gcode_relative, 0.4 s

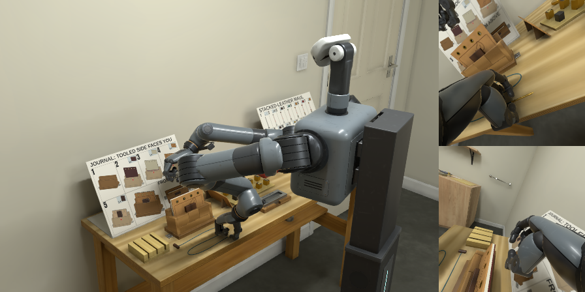R 634 68 182, -12 39 -91, 49 82 28, 5, tips 17 31 107, 25 61 109, 6 44 75, -13 40 67. L 410 34 -1, 0 0 -100, -100 2 0, 5, tips 17 -32 107, 25 -61 109, 6 -44 75, -13 -40 67. Base. Camera -459 1385 1058, 51 -76 -39, -83 -56 1

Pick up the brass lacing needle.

T1 G91 G1 X0.0 Y0.0 Z0.0 A0.0 B0.0 C0.0 S5.0
T2 G91 G1 X0.0 Y0.0 Z-0.9 A0.0 B0.0 C0.0 S0.0
T2 M100 (thumb) 0.0 -5.1 -0.3
T2 M100 (index) 0.1 6.4 0.1
